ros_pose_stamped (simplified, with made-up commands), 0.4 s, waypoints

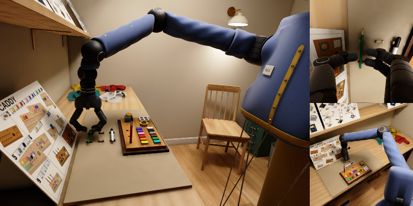R 914 -131 849, 0 0 -100, -99 -13 0, 16, tips 0 -20 159, 15 19 160, -15 19 160. Base. Camera 740 645 1237, -15 -94 -30, -99 13 8
pose: {position: {x: 0.9138, y: -0.1309, z: 0.8486}, orientation: {x: -0.753, y: 0.658, z: -0.001, w: 0.001}}
gripper: {position: 0.0159}
thumb: {thumb_x: 0.0000, thumb_y: -0.0197, thumb_z: 0.1587}
index: {index_x: 0.0152, index_y: 0.0187, index_z: 0.1603}
middle: {middle_x: -0.0152, middle_y: 0.0187, middle_z: 0.1605}
base: {forward: 0.0000, left: 0.0000, turn_left: 0.000}

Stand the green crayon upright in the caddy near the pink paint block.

pose: {position: {x: 0.9143, y: -0.1315, z: 0.8237}, orientation: {x: -0.753, y: 0.658, z: 0.000, w: -0.003}}
index: {index_x: 0.0152, index_y: 0.0189, index_z: 0.1604}
middle: {middle_x: -0.0152, middle_y: 0.0189, middle_z: 0.1605}
